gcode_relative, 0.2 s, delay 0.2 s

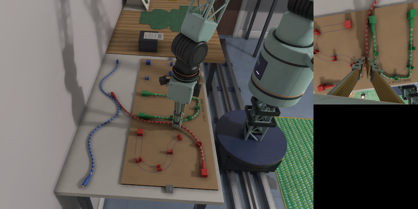R 591 452 35, 0 0 -100, -28 -96 0, 6. Camera 677 1101 757, 0 -72 -70, -100 -4 4

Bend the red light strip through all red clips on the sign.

G91 G1 X8.5 Y22.1 Z1.1 A0.0 B-0.1 C14.5 S0.0
